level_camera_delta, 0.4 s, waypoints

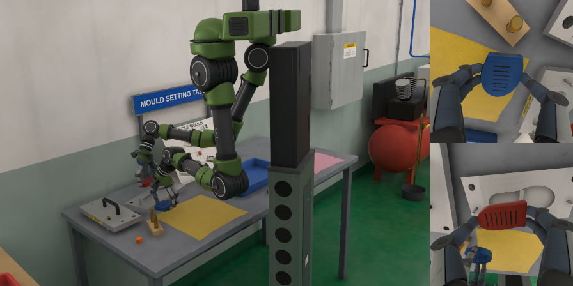R -349 712 1753, 0 100 0, 51 0 86, 77, tips 0 -47 145, 12 47 147, -12 47 147. L -252 756 1587, 1 100 0, -86 0 51, 61, tips 0 39 145, 12 -38 147, -12 -40 147. Base. Camera 833, -2 30 95, 100 5 0

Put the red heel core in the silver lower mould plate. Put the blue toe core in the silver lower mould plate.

R496539501500500500485t500518498i500485499m500485499 L500499500500500500485t500483497i500513498m500515498 B500500500
